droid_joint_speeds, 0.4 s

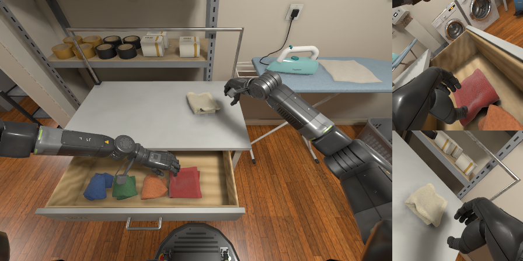R joints 60 34 -53 87 42 -55 25, 640 -153 941, 25 8 -97, 91 32 26, 40, tips 15 20 125, 21 74 125, 4 74 125, -12 75 122, -27 77 109. L joints 88 45 -131 103 -30 18 86, 357 117 771, 0 -17 -99, 0 99 -17, 40, tips 15 -20 124, 21 -74 125, 4 -75 125, -13 -74 122, -28 -76 109. Torso joints 301. Base. Head 0 49. Camera 88 0 1386, 63 0 -77, 0 -100 0

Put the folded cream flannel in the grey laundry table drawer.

[0.08, -0.31, -0.11, -0.31, -0.25, 0.05, 0.18, 0.59, 0.000, 0.000, 0.000, 0.000, 0.000, 0.000, 0.000, 0.000, 0.000, 0.000, 0.000, 0.000, 0.000, 0.000, 0.000, 0.36, 0.09, -0.18, 0.24, 0.01, -0.07, 0.21, 0.58, 0.000, 0.000, 0.000, 0.000, 0.000, 0.000, 0.000, 0.000, 0.000, 0.000, 0.000, 0.000, 0.000, 0.000, 0.000, -0.001, 0.000, 0.000, 0.000, 0.00, 0.00]
